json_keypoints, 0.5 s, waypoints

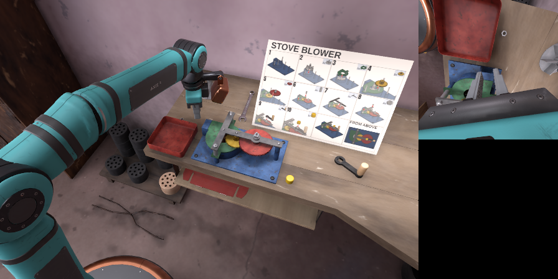R 706 115 902, 0 0 -100, 76 65 0, 24. Camera 235 -382 1583, 45 44 -77, 63 -78 -7
{"arm": {"points": [705.9, 114.4, 1021.5, 689.5, 100.7, 901.4, 722.7, 129.3, 901.6]}}

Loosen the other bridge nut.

{"arm": {"points": [676.4, 37.1, 1041.6, 655.8, 45.0, 921.6, 696.7, 29.3, 921.6]}}
